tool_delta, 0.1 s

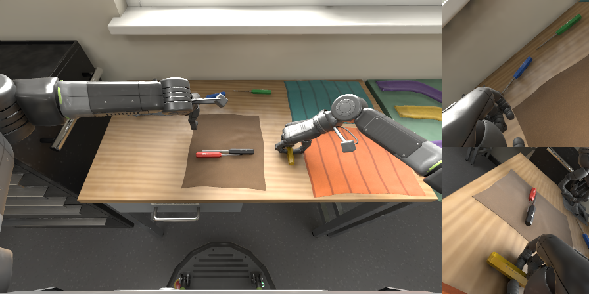R 228 559 354, 1 100 0, -100 1 6, 6, tips 18 32 107, 18 60 107, 7 45 63, -10 42 57, -22 42 51. L -83 494 440, 0 100 1, -2 1 -100, 16, tips 17 -25 106, 17 -69 108, 6 -43 74, -10 -40 66, -21 -39 59. Base. Head 0 52. Camera 1335, 0 83 56, 100 0 0

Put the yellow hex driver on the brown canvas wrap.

R499500494500500500494t500506496i501492497m500501500r500500500l501499500 L500500500500500500499i500500500m500500500l500500500 B500500500 E499500
